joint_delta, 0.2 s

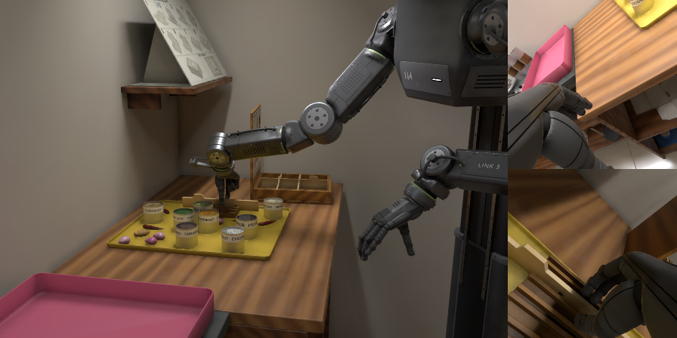R joints 36 -1 45 51 -63 -75 89, 483 -466 44, 0 0 -100, -39 -92 0, 20, tips 12 23 104, 20 56 105, 5 56 106, -8 34 56, -18 33 50. L joints -7 54 -59 135 -16 -67 68, 268 150 102, 0 0 -100, -98 18 0, 81, tips 13 10 103, 18 -89 104, 3 -90 105, -11 -90 102, -24 -88 86. Torso joints 930. Base. Camera 770 1065 521, -23 -94 -24, -97 24 0

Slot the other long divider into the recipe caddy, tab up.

R500500500500500501500497t500502501i500497500m500496500r500500500l500499499 B500500500
